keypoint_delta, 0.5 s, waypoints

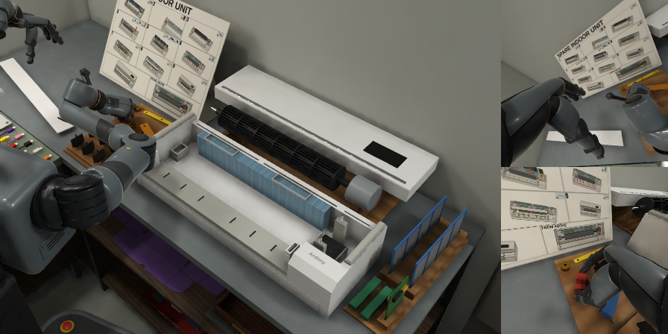R -428 1124 1427, -7 89 46, 100 5 4, 17, tips 16 23 123, 25 69 125, 6 44 72, -13 40 64. L -604 840 1369, 0 100 1, -42 1 -91, 96, tips 17 13 122, 29 -106 123, 6 -107 125, -18 -107 121. Base. Camera 1165, 0 69 72, 100 0 0

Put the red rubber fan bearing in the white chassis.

R526429491506501498476500499t503515497i499486496m500500495r500500495 L500500500t500500500i500500500m500500500
